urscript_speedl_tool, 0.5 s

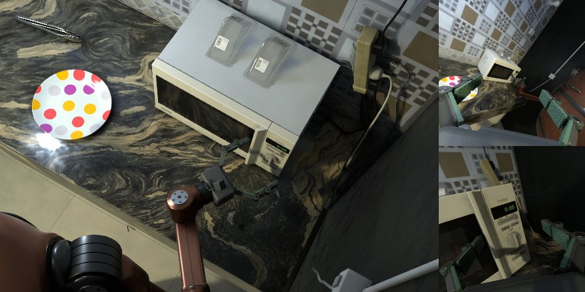R 220 1430 539, 85 3 52, 52 0 -86, 138. L -596 1213 471, 95 7 30, 31 -32 -90, 138. Camera 1601, 6 92 38, 100 -7 0

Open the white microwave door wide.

speedl(in_tool([0.002, 0.047, 0.022, 0.00, 0.00, 0.00]), a=5) # right
rq_move(0) # right
speedl(in_tool([0.000, 0.000, -0.002, 0.00, 0.00, 0.00]), a=5) # left
rq_move(0) # left
